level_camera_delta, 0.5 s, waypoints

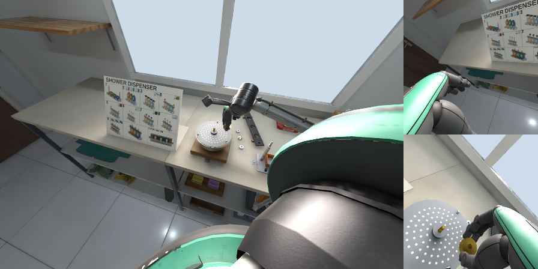R 112 388 424, 0 100 0, 7 0 100, 21, tips 15 28 124, 23 62 125, 6 65 125, -10 43 56, -22 42 51. L -360 164 127, 0 100 0, 53 0 -85, 96, tips 15 12 123, 21 -106 124, 4 -106 125, -13 -107 122, -28 -104 102. Base. Head -32 45. Camera 555, 1 73 69, 100 -2 0

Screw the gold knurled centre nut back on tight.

R484499507500456500484t500518494i499493497m500490496r500500500l500500500 L501500499 B500500500
